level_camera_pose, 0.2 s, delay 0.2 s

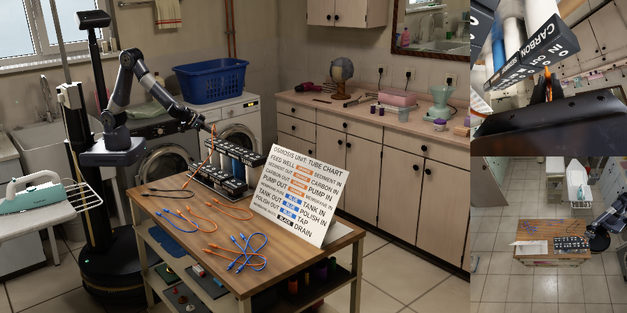R -156 716 2117, 78 62 8, -11 1 99, 13. Base. Camera 935, -2 37 93, 100 6 0
R461679779578562508489501599013 B500500500

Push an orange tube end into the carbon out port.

R465680780578561508489501599000
